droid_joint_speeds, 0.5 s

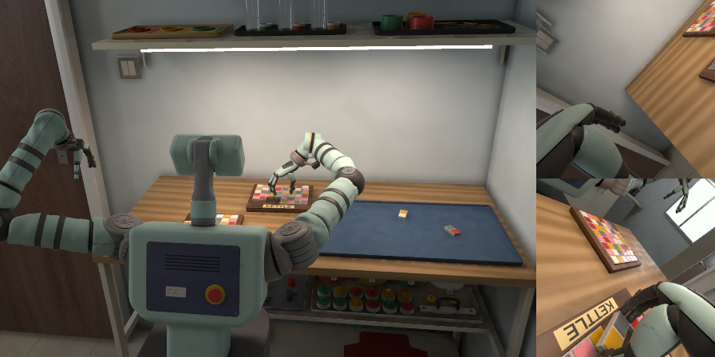R joints 113 57 -78 64 -72 102 73, 622 -139 902, -3 7 -100, -30 95 7, 45, tips 12 9 104, 18 67 105, 3 67 105. L joints 114 139 -45 117 159 -115 57, 334 419 1092, 0 0 -100, -100 0 0, 81, tips 13 10 103, 18 -89 104, 3 -90 105. Torso joints 83. Base. Camera -879 -333 1643, 90 15 -41, 14 -99 -3

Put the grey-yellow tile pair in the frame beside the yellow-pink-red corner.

[-0.05, -0.11, 0.06, 0.00, 0.00, -0.49, 0.65, 0.62, 0.000, 0.000, 0.000, 0.000, 0.000, 0.000, 0.000, 0.000, 0.000, 0.00, 0.00, 0.00, 0.00, 0.00, 0.00, 0.00, 0.00, 0.000, 0.000, 0.000, 0.000, 0.000, 0.000, 0.000, 0.000, 0.000, 0.000, 0.000, 0.000, 0.000]
